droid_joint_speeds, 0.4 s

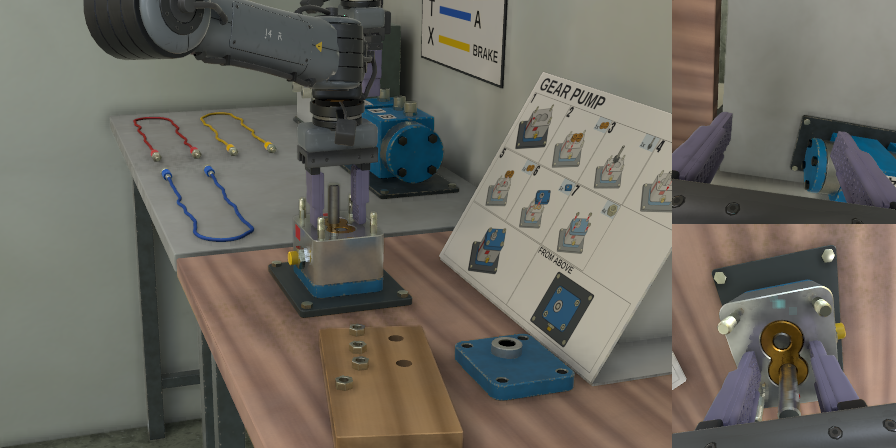R joints 3 6 -35 82 -33 -79 -22, 342 -39 101, 1 0 -100, -100 0 -1, 48. L joints 8 0 6 90 -3 -98 -2, 479 282 215, 0 0 -100, 0 100 0, 94. Torso joints 745. Base. Camera -37 -1259 500, 28 91 -31, 96 -29 0

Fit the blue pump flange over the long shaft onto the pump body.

[-0.04, -0.02, 0.06, 0.09, -0.05, -0.08, 0.00, 0.49, 0.00, 0.00, 0.00, 0.00, 0.00, 0.00, 0.00, 0.00, 0.000, 0.000, 0.000, 0.000]
